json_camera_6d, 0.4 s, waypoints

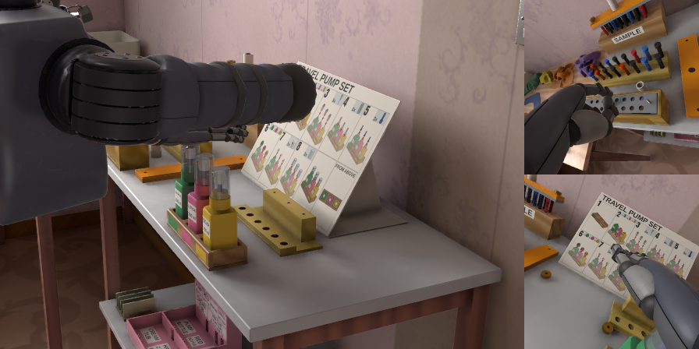R -124 -27 1502, 22 69 69, 79 -54 30, 28, tips 55 104 74, 26 141 101, 4 153 102, -17 144 98, -40 123 85. L -385 -204 1710, -1 94 33, -53 27 -80, 0, tips 33 -78 95, 29 -110 121, 5 -41 64, -10 -38 59, -22 -37 55. Base. Camera 1413, 1 -94 -34
{"right": {"position": [-0.124, -0.027, 1.502], "rotation": [-0.576, -0.476, 0.665, 0.788, -0.541, 0.295], "gripper": 0.028, "thumb": [0.055, 0.104, 0.074], "index": [0.026, 0.141, 0.101], "middle": [0.004, 0.153, 0.102], "ring": [-0.017, 0.144, 0.098], "little": [-0.040, 0.123, 0.085]}, "left": {"position": [-0.385, -0.204, 1.710], "rotation": [0.847, 0.188, -0.497, -0.531, 0.274, -0.801], "gripper": 0.000, "thumb": [0.033, -0.078, 0.095], "index": [0.029, -0.110, 0.121], "middle": [0.005, -0.041, 0.064], "ring": [-0.010, -0.038, 0.059], "little": [-0.022, -0.037, 0.055]}, "base": [0.000, 0.000, 0.000]}

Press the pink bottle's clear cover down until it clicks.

{"right": {"position": [-0.114, -0.047, 1.485], "rotation": [-0.530, -0.519, 0.670, 0.809, -0.546, 0.218], "gripper": 0.028, "thumb": [0.056, 0.104, 0.074], "index": [0.026, 0.143, 0.097], "middle": [0.004, 0.153, 0.102], "ring": [-0.017, 0.144, 0.098], "little": [-0.040, 0.122, 0.085]}, "left": {"position": [-0.384, -0.205, 1.710], "rotation": [0.847, 0.188, -0.497, -0.531, 0.274, -0.802], "gripper": 0.000, "thumb": [0.033, -0.078, 0.095], "index": [0.029, -0.110, 0.121], "middle": [0.005, -0.041, 0.064], "ring": [-0.010, -0.038, 0.059], "little": [-0.022, -0.038, 0.055]}, "base": [0.000, 0.000, 0.000]}
